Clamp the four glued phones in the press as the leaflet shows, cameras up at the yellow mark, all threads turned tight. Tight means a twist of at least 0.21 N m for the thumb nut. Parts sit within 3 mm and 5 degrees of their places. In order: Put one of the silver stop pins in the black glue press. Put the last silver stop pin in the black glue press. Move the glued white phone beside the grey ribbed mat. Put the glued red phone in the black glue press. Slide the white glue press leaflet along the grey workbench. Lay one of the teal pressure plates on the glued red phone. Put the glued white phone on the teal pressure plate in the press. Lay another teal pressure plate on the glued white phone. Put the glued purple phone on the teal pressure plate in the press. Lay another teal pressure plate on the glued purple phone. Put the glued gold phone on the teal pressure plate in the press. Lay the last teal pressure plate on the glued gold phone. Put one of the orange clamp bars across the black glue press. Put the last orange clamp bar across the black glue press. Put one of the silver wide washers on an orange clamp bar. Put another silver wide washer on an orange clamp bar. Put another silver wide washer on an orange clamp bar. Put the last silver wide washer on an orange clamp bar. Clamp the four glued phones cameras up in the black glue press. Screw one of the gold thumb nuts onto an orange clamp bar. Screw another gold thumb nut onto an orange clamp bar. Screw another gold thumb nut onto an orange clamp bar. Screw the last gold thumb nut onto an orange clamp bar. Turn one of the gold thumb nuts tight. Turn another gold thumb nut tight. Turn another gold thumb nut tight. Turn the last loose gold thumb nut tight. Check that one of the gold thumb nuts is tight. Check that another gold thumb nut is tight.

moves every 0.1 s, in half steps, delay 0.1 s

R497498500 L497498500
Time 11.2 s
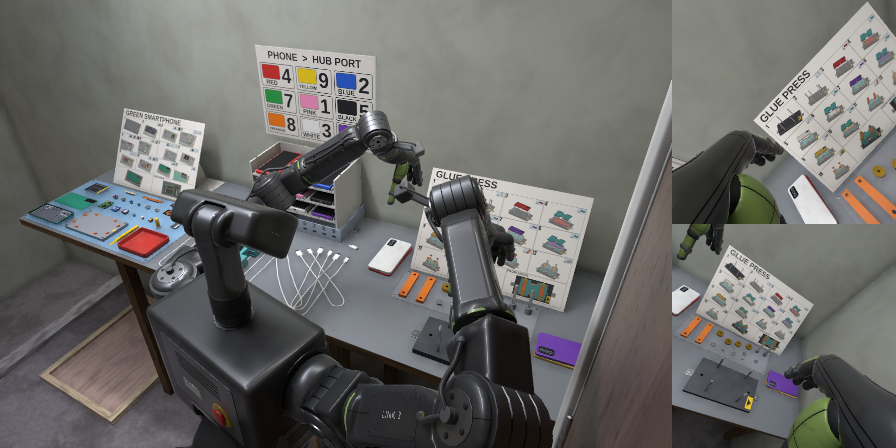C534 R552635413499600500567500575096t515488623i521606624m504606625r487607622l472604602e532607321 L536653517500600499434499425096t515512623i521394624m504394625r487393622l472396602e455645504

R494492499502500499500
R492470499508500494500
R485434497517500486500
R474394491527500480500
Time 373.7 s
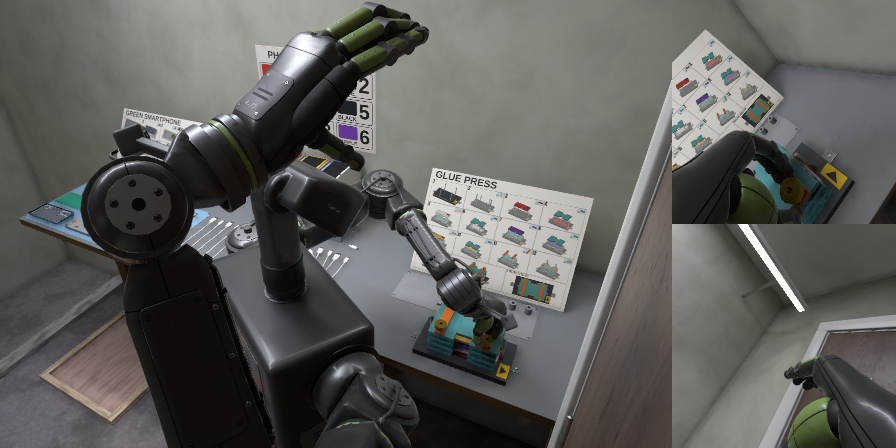C534 R507536354572539557533408522096t515488623i521606624m504606625r487607622l472604602e488601284 L573702437500600500425500434031t514476624i524430625m506431625r490460566l478461560e520638487

Lt501500500
hold
Lt501493500i500508500m500508500
Lt501489500i500511500m500512500
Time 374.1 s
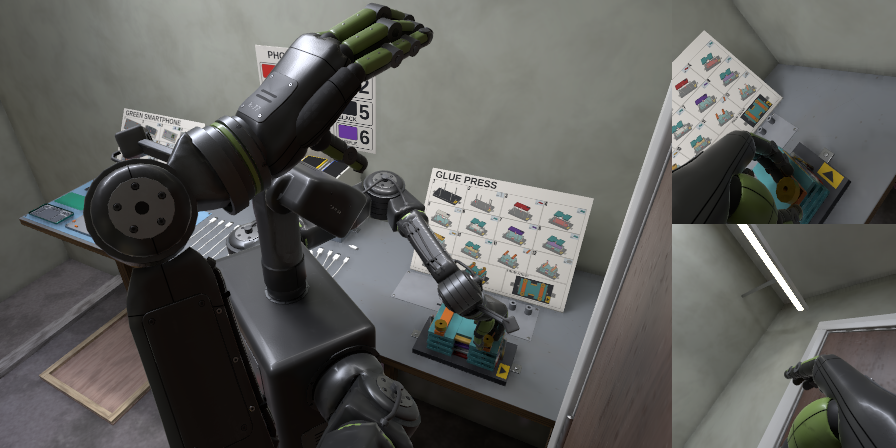C534 R507536354572539557533408522096t515488623i521606624m504606625r487607622l472604602e488601284 L573702436500600500425500434028t515475624i524431625m506432625r490460566l478461560e520638487

Li500511500m500508500
Lt501493498i499502499m500502498r500500499l501500499
Lt502480492i498507496m499507494r500500497l501499498
Lt504469486i497513494m499513492l501500497
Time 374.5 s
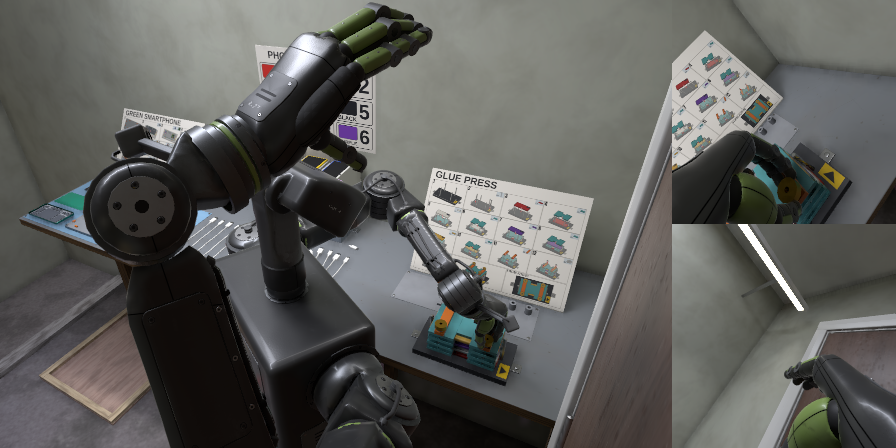C534 R507536354572539557533408522096t515488623i521606624m504606625r487607622l472604602e488601284 L573702436500600500425500434020t515470624i524435625m506436625r490460565l479461559e520638487

L498500501500506500500r500500497l501500497
L500498503500520500500t504470488i498517495m499515494r500500497l500500498
L501496504500532500500r500500497l500500498
L503496503500538500500t503470487i497517494m500515494r500500497l500500498
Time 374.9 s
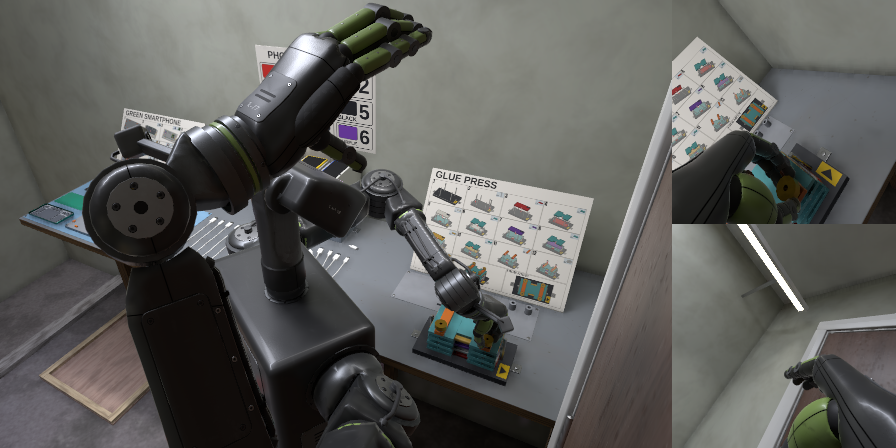C534 R507536354572539558533408522096t515488623i521606624m504606625r487607622l472604602e488601284 L573702436500600500417500445017t516469624i525436625m505438624r490460561l479461556e518638490

L500498503500538500500t502470487m501513494r500500497l501499498e479492528
L501498502500538500500t501471488i497514495m501512495l501499498
L501498502500540500500t500470487i498516494m500513494r500499497l500499498
L501498502499540498500
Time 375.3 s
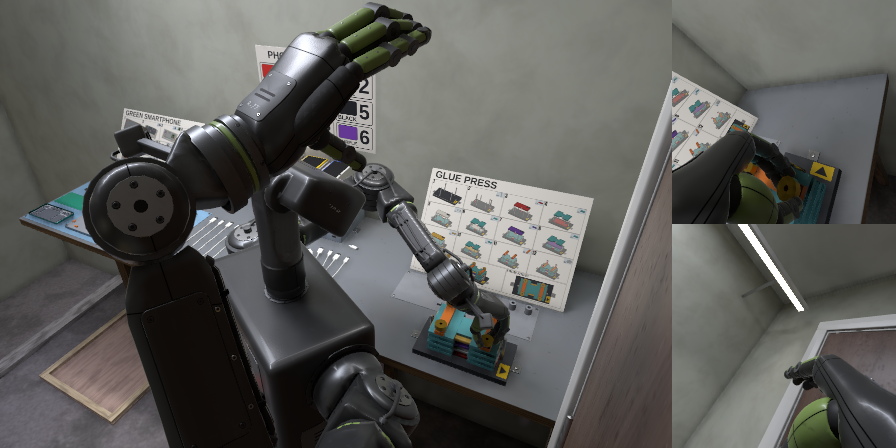C534 R507536354572539557533408522096t515488623i521606624m504606625r487607622l472604602e488601284 L573702437500600501404500471017t518469624i524436625m505438624r490460558l479460553e514637495

L500498500497538500500t499470487l500499498
L500498500498538501500r500499499l500499499e478494524
L502498499500540500500
L502498499500540500500
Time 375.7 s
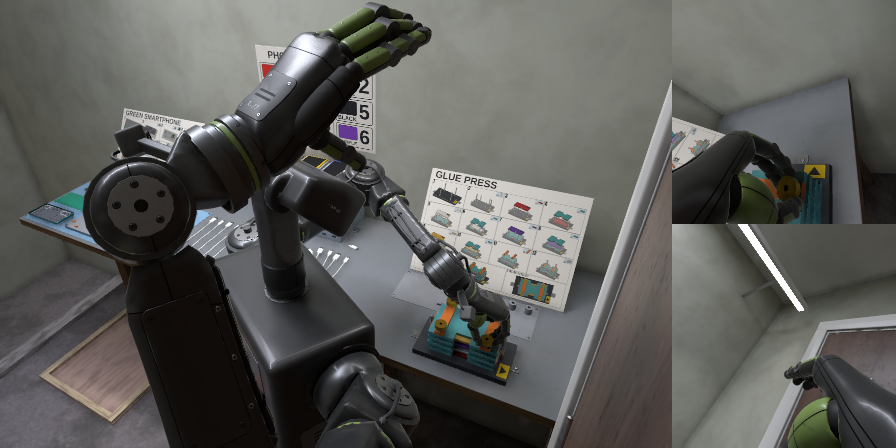C534 R507536354572539557533408522096t515488623i521606624m504606625r487607622l472604602e488601284 L573702437500600500400500499017t518469624i525436625m505438624r490459557l478459551e509636501

L500498500500538500500t498469487r499498499
L500498500500538500500
L500498500499540498500e483492514
L500498500499540498500
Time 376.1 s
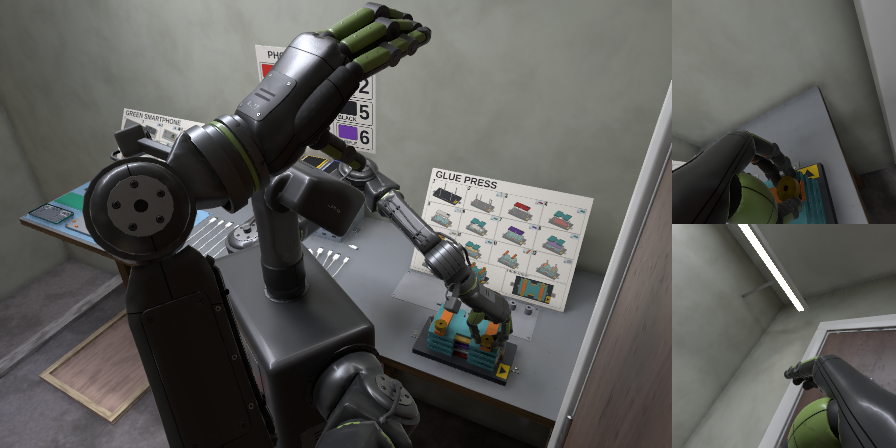C534 R507536354572539557533408522096t515488623i521606624m504606625r487607622l472604602e488601284 L573702437500600500404500528017t517469624i525436625m505438624r490457556l478459551e506635504

L500498500500538500500
L502498499498538501500
L502498499498540501500t497470487
L500498500500540500500
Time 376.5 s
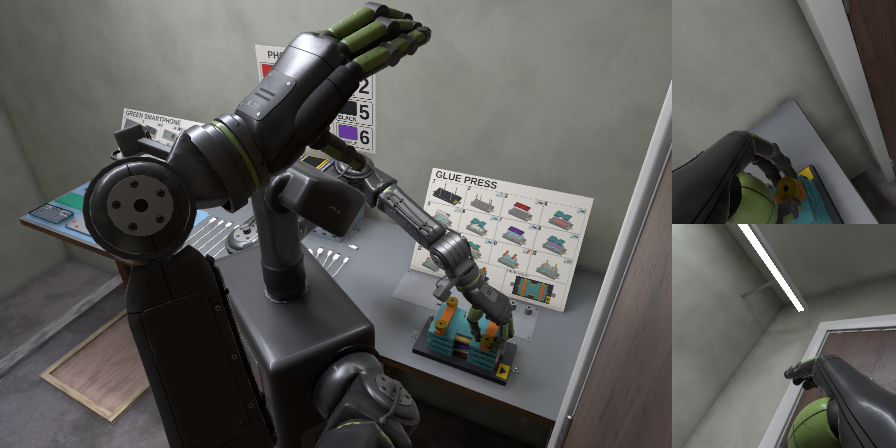C534 R507536354572539557533408522096t515488623i521606624m504606625r487607622l472604602e488601284 L573702437500600500416500554017t517469624i525436625m505438624r490457556l478459551e504635505

L499498498500536500500
L500498497500526500500
L500496500500518500500
L499496498500516500500
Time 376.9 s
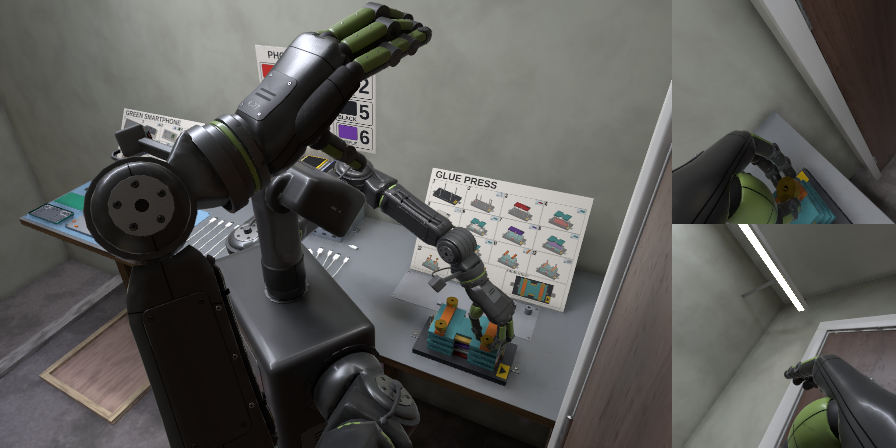C534 R507536354572539557533408522096t515488623i521606624m504606625r487607622l472604602e488601284 L573702437500600500428500570017t516469624i525436625m505438625r490457556l478459551e504637505

L499498498500514500500
L499498498500514500500
L499496498500516500500
L500498497500526500500
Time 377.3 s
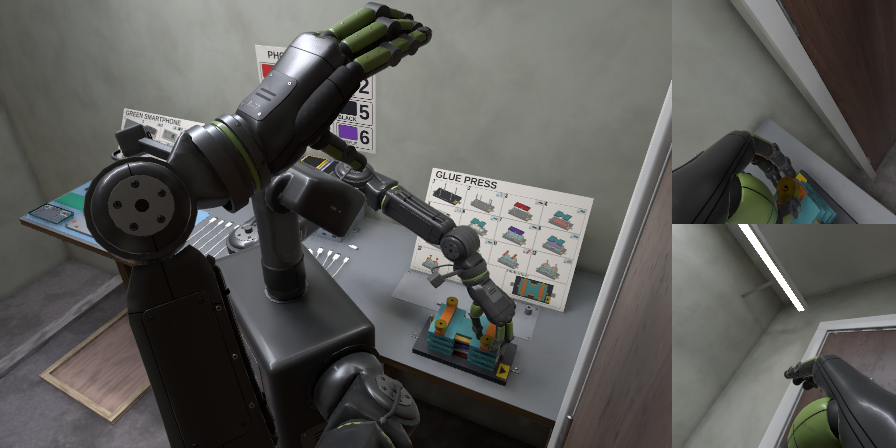C534 R507536354572539557533408522096t515488623i521606624m504606625r487607622l472604602e488601284 L573702437500600500436500577017t516469624i525436625m505438625r490457556l478459551e504639505

L500498497500536500500e509520492
L499496498500540500500t497469487m501512495
L500496497500540500500
L500498497500540500500
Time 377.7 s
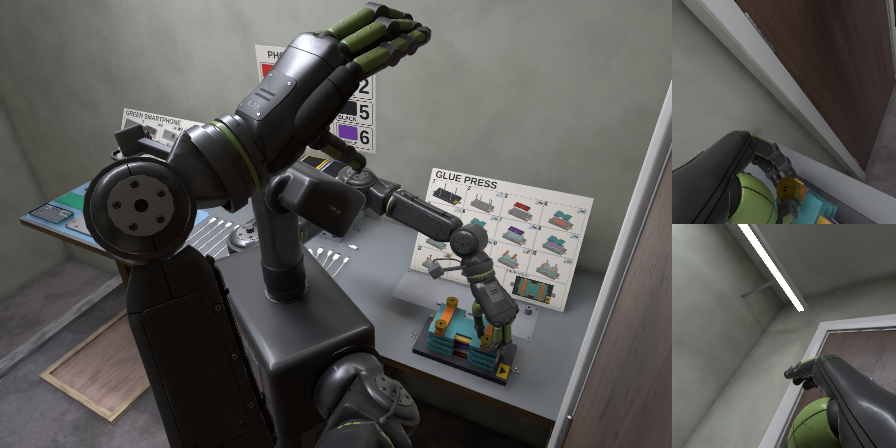C534 R507536354572539557533408522096t515488623i521606624m504606625r487607622l472604602e488601284 L573702437500600500459500591017t516469624i525436625m506438625r490457556l478459551e506644504

L499498498500540500500
L499496498500540500500
L499496498501540502500
L497498497501540502500e527502473
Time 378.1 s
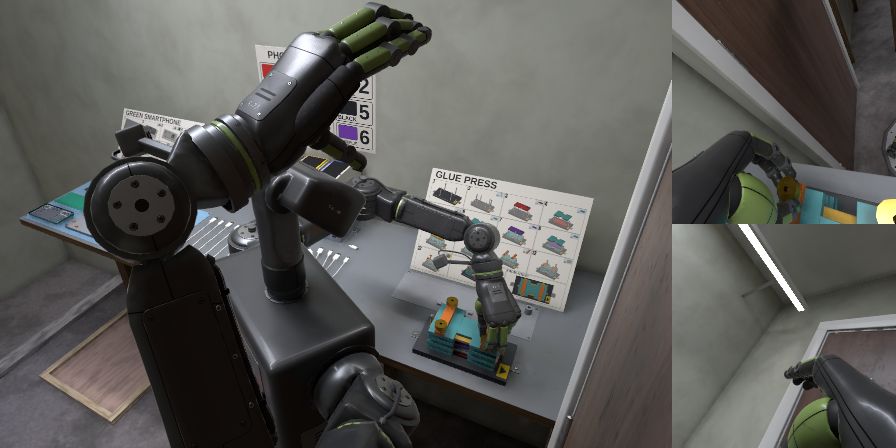C534 R507536354572540557533408522096t515488623i521606624m504606625r487607622l472604602e488601284 L573702437501600500487500599017t516469624i525436625m506438625r490457556l478459551e510649500

L497498497500538500500
L499496498500528500500
L497496497501518502500
L496496498501516502500
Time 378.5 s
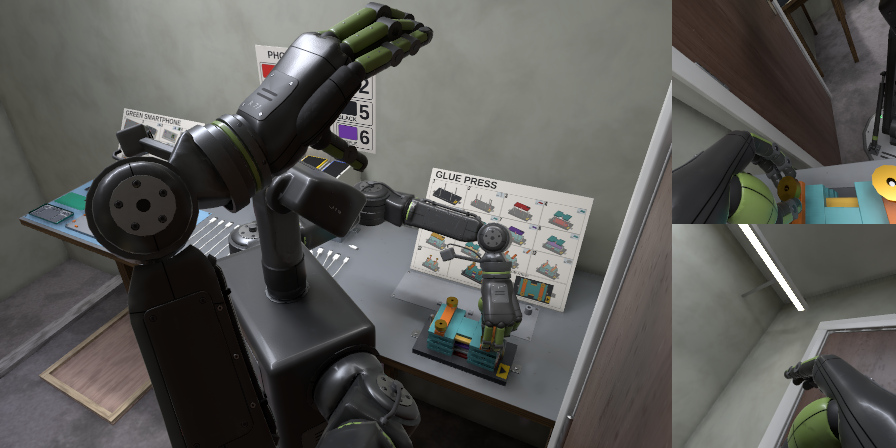C534 R507536354572540557533408522096t515488623i521606624m504606625r487607622l472604602e488601284 L574702437501600500506500600017t516469624i525436625m506438625r490457556l478459551e514649496

L498498501500500500500t495469486
hold
L497498500
hold
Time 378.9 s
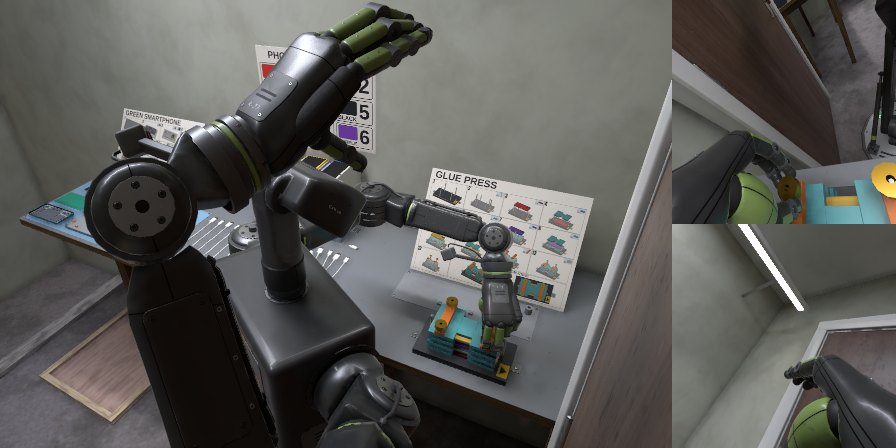C534 R507536354572539557533408522096t515488623i521606624m504606625r487607622l472604602e488601284 L574702437501600500506500600017t516469624i525436625m506438625r490457556l478459551e514649496

hold
L497496497501506502500
L496494495501510502500
L495494494501512502500
L496494495500510503500
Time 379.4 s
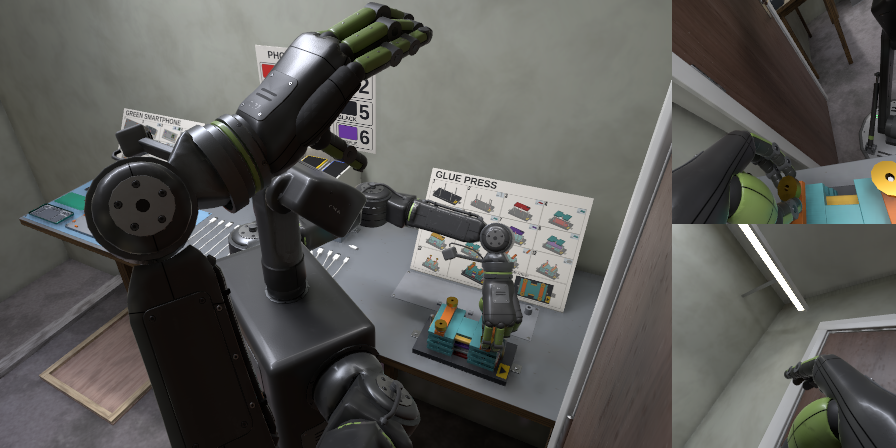C534 R507536354572540557533408522096t515488623i521606624m504606625r487607622l472604602e488601284 L574702437500600500509500600017t517469624i525436625m506438625r490457556l478459551e515649495

hold
L493494495500504500500
hold
Lt494469486i496516494m500511495
